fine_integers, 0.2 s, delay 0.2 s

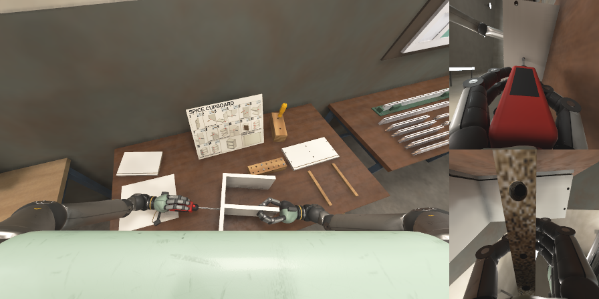R 284 -158 113, 6 100 -1, -100 6 -2, 9, tips 0 -12 144, 23 15 146, 0 15 146, -23 14 145. L 311 170 83, -5 -100 -3, -2 3 -100, 35, tips 0 24 144, 23 -28 146, 0 -28 146, -23 12 137. Base. Head 0 57. Camera 122 1 854, 54 0 -84, 0 -100 0
28353,-15830,11342,-11763,12279,11462,909,0,-1222,14352,2303,1496,14592,0,1456,14571,-2303,1418,14533,31112,17037,8330,-353,-22123,21553,3496,0,2429,14357,2303,-2783,14573,0,-2837,14588,-2303,1202,13699,0,0,0,8,10004

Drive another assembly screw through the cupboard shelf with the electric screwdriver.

28337,-15202,11007,-11741,12350,11434,0,0,2357,11777,2303,-721,13591,0,-667,13630,-2303,-593,13632,31100,15853,8358,-532,-22324,21613,2050,0,-1271,12257,2303,-142,13822,0,-51,13748,-2303,1211,13701,0,5,1,9,10006
